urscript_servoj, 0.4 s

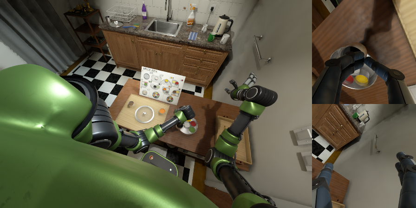R joints 0 23 115 16 -100 25, 718 -196 1251, 96 -3 -29, 24 -45 86, 126, tips 0 -75 146, 12 74 147, -12 74 147. L joints -31 7 94 -30 -101 -93, 459 28 907, -9 -15 -98, 47 87 -18, 0, tips 0 9 144, 12 -8 145, -12 -8 145. Torso joints 738. Base. Camera 94 33 1729, 45 25 -86, 49 -87 0
servoj([-0.0009, 0.3980, 2.0049, 0.2747, -1.7523, 0.4417]) # right
rq_move(0) # right
set_thumb([0.000, -0.075, 0.146]) # right
set_index([0.012, 0.074, 0.147]) # right
set_middle([-0.012, 0.074, 0.147]) # right
servoj([-0.5434, 0.1144, 1.6492, -0.5302, -1.7639, -1.6254]) # left
rq_move(255) # left
set_thumb([0.000, 0.009, 0.144]) # left
set_index([0.012, -0.008, 0.145]) # left
set_middle([-0.012, -0.008, 0.145]) # left
set_torso([0.738])
set_base([0.000, 0.000, 0.0000])

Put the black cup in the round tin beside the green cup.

servoj([-0.0012, 0.3974, 2.0061, 0.2750, -1.7526, 0.4414]) # right
servoj([-0.6457, 0.2327, 1.4611, -0.4848, -1.8781, -1.2825]) # left
set_thumb([0.000, -0.002, 0.139]) # left
set_index([0.012, 0.000, 0.142]) # left
set_middle([-0.012, 0.001, 0.142]) # left
